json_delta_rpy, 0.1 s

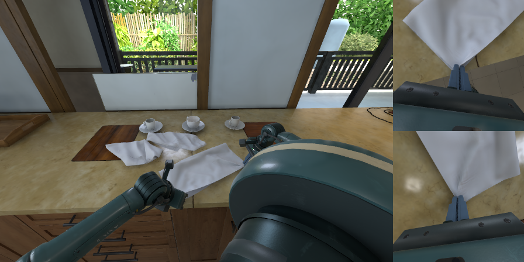R 255 -582 23, 30 2 -95, 83 -49 25, 2. L 355 -250 27, 15 -45 -88, -95 -32 1, 2. Head -47 34. Camera 89 -65 527, 56 -61 -55, -73 -68 0

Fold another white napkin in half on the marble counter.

{"right": {"position": {"x": -0.5, "y": 0.0, "z": -0.2}, "rotation": {"roll": -0.4, "pitch": -0.4, "yaw": 0.0}, "grip": 0.15}, "left": {"position": {"x": 0.1, "y": -0.1, "z": 0.0}, "rotation": {"roll": 0.4, "pitch": 0.3, "yaw": 0.0}, "grip": 0.11}}
